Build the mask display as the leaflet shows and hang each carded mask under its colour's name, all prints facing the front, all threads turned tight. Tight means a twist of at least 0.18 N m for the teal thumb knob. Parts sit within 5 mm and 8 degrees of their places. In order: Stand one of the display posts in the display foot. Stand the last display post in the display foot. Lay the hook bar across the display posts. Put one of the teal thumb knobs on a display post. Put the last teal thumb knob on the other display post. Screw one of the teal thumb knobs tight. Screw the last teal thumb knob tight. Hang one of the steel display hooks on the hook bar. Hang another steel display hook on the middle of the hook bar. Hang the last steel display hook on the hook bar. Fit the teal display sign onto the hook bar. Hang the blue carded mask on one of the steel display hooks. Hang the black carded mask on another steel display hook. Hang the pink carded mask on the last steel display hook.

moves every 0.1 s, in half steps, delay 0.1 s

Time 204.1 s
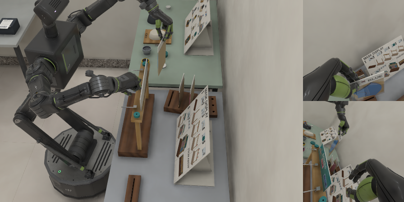C545 R474755530524594524567465566020t515529625i524564626m507564625r490540566l478539560e384754511 L505752621494595470402500522000t515461624i524448626m506446625r490458556l478459551e452734706

L439416466500494500500e476450458
L433422460500494500500e473452456
L428428457499494499500
L425438455500492500500
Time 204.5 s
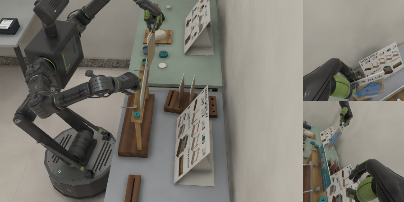C545 R474755530524594524567465566020t515529625i524564626m507564625r490540566l478539560e384754511 L491735612495595470402501518000t515460624i524448626m506446625r490457556l478459551e446723698

L419448449500492500500
L416460447500492500500
L414474442500494500500
L414488440499494499500e461470448
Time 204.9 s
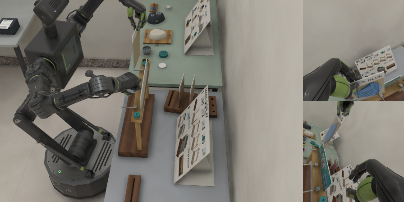C545 R474755530524594524567465566020t515529625i524564626m507564625r490540566l478539560e384754511 L473727600497595470401501512000t515460624i524448626m506446625r490457556l478459551e439715687

L418510435499494499500e464476448
L424528435500494500500
L435548437500496500500
L445564441500496500500
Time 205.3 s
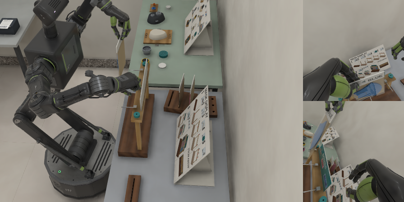C545 R474755530525594524567465566020t515529625i524564626m507564625r490540566l478539560e384754511 L456733585500595470400502507000t515460624i524448626m506446625r490457556l478459551e433712676

L458578445499496501500
L467586450e500512456
L476592456500498500500e501514457
L482594461e508522456
